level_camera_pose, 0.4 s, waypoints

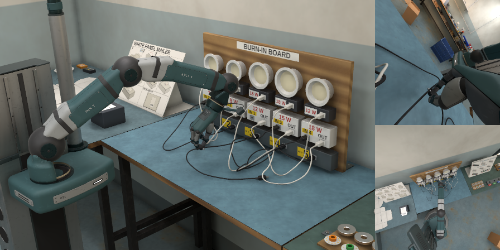R 8 732 1605, -12 97 22, -78 4 -62, 4, tips 15 33 125, 16 59 126, 7 45 65. Base. Camera 802, -2 38 93, 100 5 0
R502683651488597522422504438004t500500500i500500500m500500500 B500500500

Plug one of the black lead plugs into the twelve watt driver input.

R497682651473588538446519418000t501510497i501490497m500500499
